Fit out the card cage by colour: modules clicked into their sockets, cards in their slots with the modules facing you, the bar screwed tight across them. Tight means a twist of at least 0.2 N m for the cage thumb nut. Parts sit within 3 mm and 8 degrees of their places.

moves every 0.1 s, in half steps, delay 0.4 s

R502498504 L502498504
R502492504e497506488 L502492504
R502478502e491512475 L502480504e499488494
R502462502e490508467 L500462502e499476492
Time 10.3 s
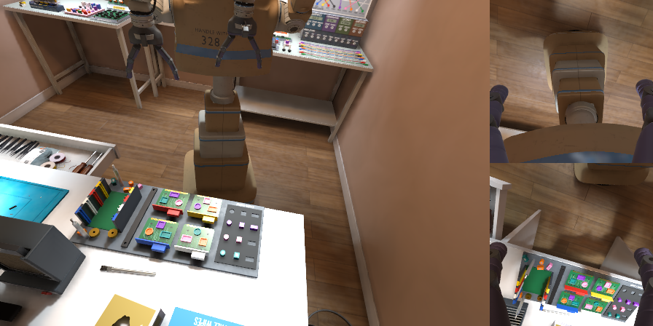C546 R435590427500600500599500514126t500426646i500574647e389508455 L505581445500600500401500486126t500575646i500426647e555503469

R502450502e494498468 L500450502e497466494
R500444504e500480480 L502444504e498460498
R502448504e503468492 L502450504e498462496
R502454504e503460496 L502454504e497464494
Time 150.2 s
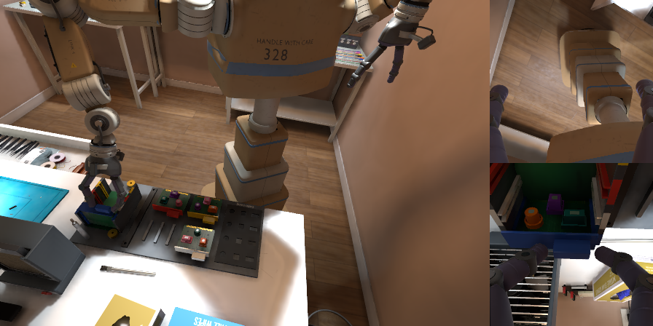C546 R416641334491586450599500483048t500468646i500532647e402537399 L596561393500600500407500463126t500575646i500426647e636483432

R594518461521500496500
R595524463521500496500
R595526465521500499500e570532389
R595528465521500499500e579524395
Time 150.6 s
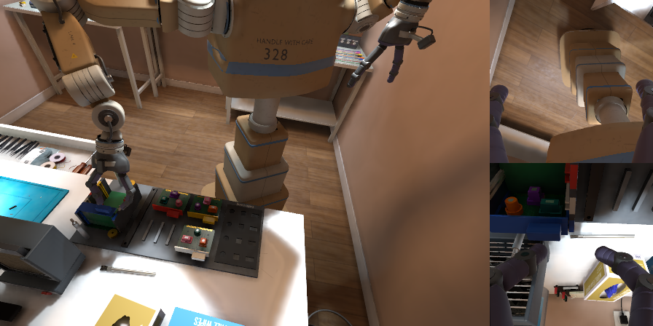C546 R424636333492589455599501484048t500468646i500532647e403538395 L596561394500600500407500463126t500575646i500426647e636483432

R592526463520498497500
R592528463520498497500
R595528463521500496500
R592528465520500497500
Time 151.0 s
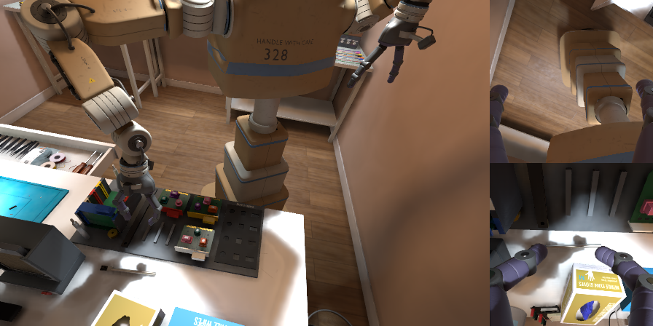C546 R446642324495596471599500484048t500468646i500532647e414545372 L596561393500600500407500463126t500575646i500426647e636483432

R589526465520498497500
R579526470517498497500
R562522478511500497500
R543518486507500499500
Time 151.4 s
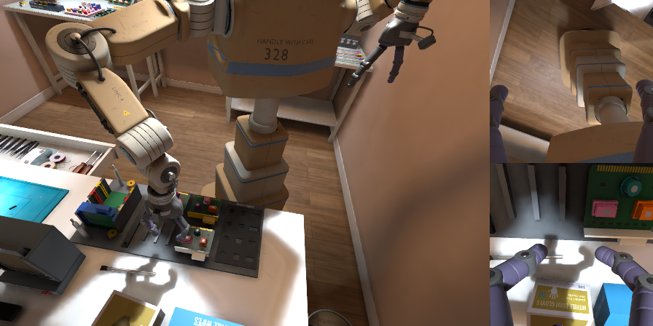C546 R465648316497599486599501485048t500468646i500532647e432550355 L596561393500600500407500463126t500575646i500426647e636482432

R521508493
hold
R499498501
hold
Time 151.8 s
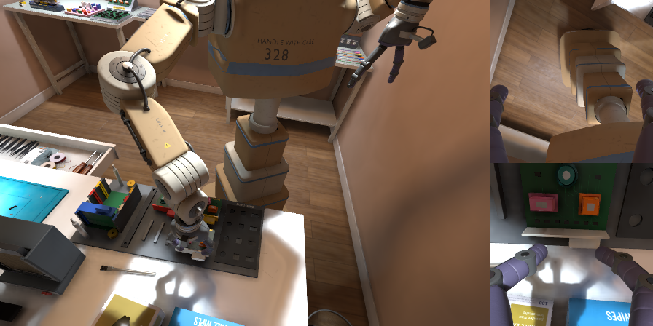C546 R482655309499600498599500485048t500468646i500532647e454555346 L596561393500600500407500463126t500575646i500426647e636482432

R500496503500500500500
hold
R500498503
R500512503
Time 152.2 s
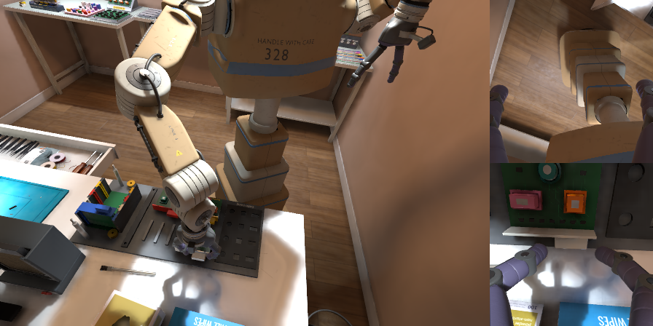C546 R485656308500600500599500486048t500468646i500532647e458557345 L596561394500600500407500463126t500575646i500426647e636482432

R501528504500502500500
R501528504
R500520503
R500510503
hold
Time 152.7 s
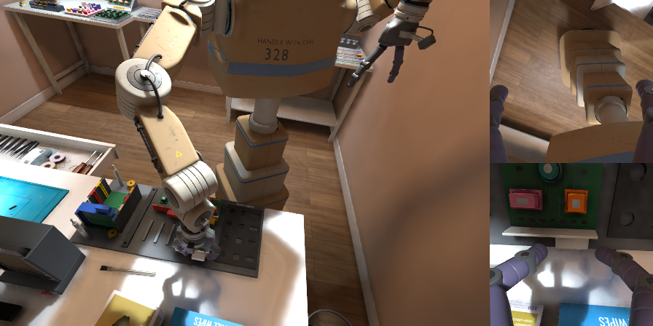C546 R484657308500600500599500486048t500468646i500532647e459558345 L596561394500600500407500463126t500575646i500426647e636482432

hold
hold
Rt500505500i500495500
hold
